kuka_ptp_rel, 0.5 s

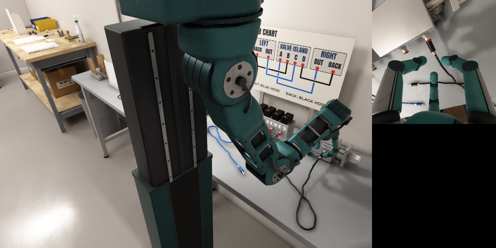R joints -82 22 91 30 -77 136, 93 495 951, -2 13 -99, 60 -79 -11, 35, tips 0 -26 153, 22 13 153, -22 13 152. Torso joints 772. Base. Camera 382 -292 1575, -68 48 -55, 61 79 -7

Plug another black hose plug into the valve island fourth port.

PTP_REL {A1 0.22, A2 -0.49, A3 2.46, A4 -0.06, A5 -1.80, A6 0.80}
GRIP(35.2)
